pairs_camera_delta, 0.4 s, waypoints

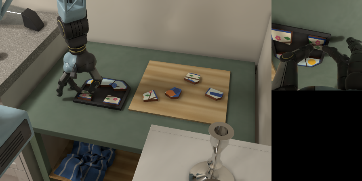R -194 -7 1224, 4 75 66, -99 -7 14, 25, tips 0 -22 176, 30 94 176, 0 26 178, -30 95 176. Camera 1587, -3 -77 -63

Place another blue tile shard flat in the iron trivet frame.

position x=-3 y=+3 z=+0 rotation rx=+0.0 ry=+0.1 rz=+0.0 grip=-15 thumb thumb_x=+0 thumb_y=+4 thumb_z=-2 index index_x=+0 index_y=+8 index_z=-4 middle middle_x=+0 middle_y=-9 middle_z=-2 ring ring_x=+0 ring_y=+8 ring_z=-4
